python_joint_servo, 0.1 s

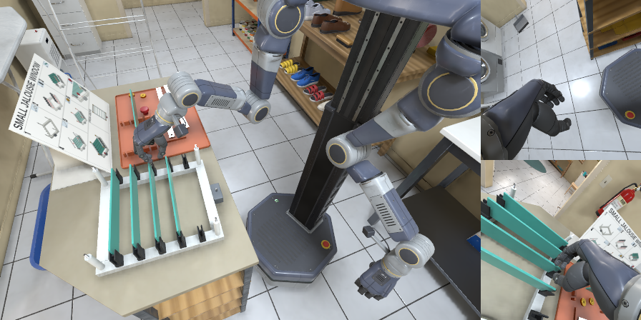R joints 28 13 -24 109 -10 -84 19, 484 -291 998, 3 -5 -100, 91 -41 5, 15, tips 15 32 124, 24 61 125, 7 62 125, -10 40 66, -22 39 59. L joints 87 -20 -9 85 10 -63 -82, 150 348 706, -42 0 -91, -91 0 42, 38, tips 15 -20 124, 21 -73 125, 4 -74 125, -12 -74 122, -28 -76 110. Torso joints 704. Base. Camera 614 228 1547, -44 -47 -77, -75 67 1
right.servo_j([0.495, 0.231, -0.423, 1.904, -0.173, -1.472, 0.325])
right.gripper.move(0.015)
right.move_thumb(0.015, 0.032, 0.124)
right.move_index(0.024, 0.061, 0.125)
right.move_middle(0.007, 0.062, 0.125)
right.move_ring(-0.010, 0.040, 0.066)
right.move_little(-0.022, 0.039, 0.059)
left.servo_j([1.514, -0.345, -0.160, 1.481, 0.171, -1.105, -1.437])
left.gripper.move(0.038)
left.move_thumb(0.015, -0.020, 0.124)
left.move_index(0.021, -0.073, 0.125)
left.move_middle(0.004, -0.074, 0.125)
left.move_ring(-0.012, -0.074, 0.122)
left.move_little(-0.028, -0.076, 0.110)
torso.move(0.704)
base.move(0.000, 0.000, 0.000)

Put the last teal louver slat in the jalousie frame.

right.servo_j([0.636, 0.223, -0.318, 1.889, -0.027, -1.417, 0.106])
right.move_thumb(0.014, 0.031, 0.124)
right.move_index(0.024, 0.062, 0.125)
right.move_little(-0.021, 0.039, 0.059)
left.servo_j([1.514, -0.345, -0.161, 1.481, 0.170, -1.104, -1.437])
left.gripper.move(0.039)
left.move_index(0.021, -0.074, 0.126)
